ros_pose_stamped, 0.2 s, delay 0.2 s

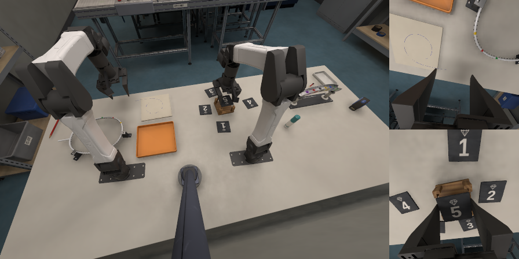R 350 -237 71, 0 0 -100, -12 99 0, 69. L 399 295 135, 4 -1 -100, -11 99 -1, 75. Camera -96 -8 627, 47 -6 -88, -12 -99 0
right_pose: {position: {x: 0.3503, y: -0.2374, z: 0.0705}, orientation: {x: -0.058, y: 0.998, z: 0.001, w: 0.001}}
right_gripper: {position: 0.0687}
left_pose: {position: {x: 0.3994, y: 0.2951, z: 0.1347}, orientation: {x: -0.055, y: 0.998, z: -0.004, w: 0.022}}
left_gripper: {position: 0.0750}

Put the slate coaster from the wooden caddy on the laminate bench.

right_pose: {position: {x: 0.3454, y: -0.2286, z: 0.0722}, orientation: {x: -0.055, y: 0.998, z: 0.001, w: 0.001}}
right_gripper: {position: 0.0587}
left_pose: {position: {x: 0.3994, y: 0.2950, z: 0.1347}, orientation: {x: -0.055, y: 0.998, z: -0.004, w: 0.022}}
